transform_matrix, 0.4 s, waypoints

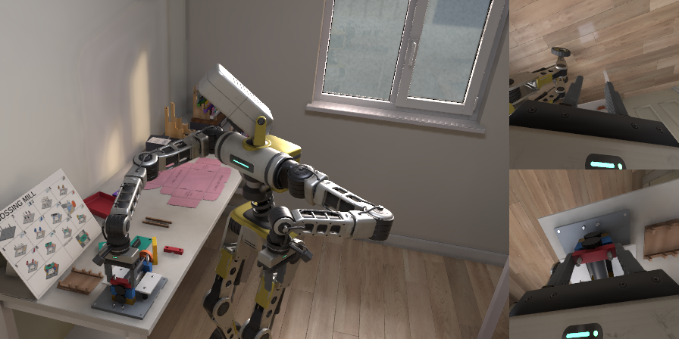R 569 -58 99, 1 1 -100, 50 -86 0, 73. L 330 370 229, 0 -2 -100, 100 0 0, 40. Base. Camera 1121 989 1072, -66 -61 -44, -70 72 6
right matrix: 0.865 0.502 0.008 0.569 0.502 -0.865 0.010 -0.058 0.013 -0.005 -1.000 0.099; gripper: 0.073
left matrix: -0.002 1.000 -0.002 0.330 1.000 0.002 -0.015 0.370 -0.015 -0.002 -1.000 0.229; gripper: 0.040
base: 0.000 0.000 0.000

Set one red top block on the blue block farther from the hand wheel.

right matrix: 0.865 0.502 0.008 0.569 0.502 -0.865 0.010 -0.058 0.012 -0.005 -1.000 0.091; gripper: 0.062
left matrix: -0.002 1.000 -0.002 0.331 1.000 0.002 -0.015 0.370 -0.015 -0.002 -1.000 0.229
